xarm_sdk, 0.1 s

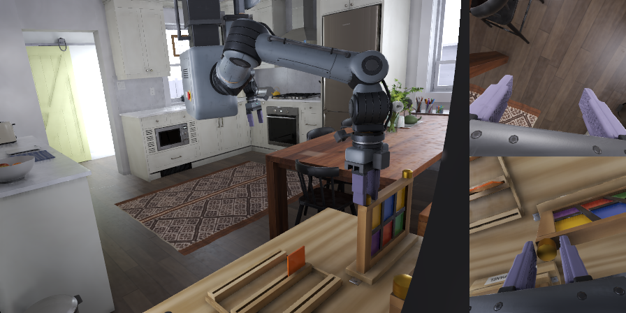R 189 -760 214, 0 0 -100, 96 29 0, 35. L 347 388 219, 10 -9 -99, -79 -61 -2, 94. Base. Camera -281 -1336 520, 26 93 -26, 95 -29 -8
right.set_servo_cartesian([188.9, -760.4, 214.2, -180.0, 0.0, 107.0])
right.set_gripper_position(312)
left.set_servo_cartesian([347.1, 388.1, 219.3, -178.9, -7.7, -52.4])
left.set_gripper_position(850)
base.move(0.0, 0.0, 0.0)

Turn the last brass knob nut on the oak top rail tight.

right.set_servo_cartesian([188.0, -760.8, 214.2, -180.0, 0.0, 109.0])
base.move(-0.1, -0.3, 0.0)
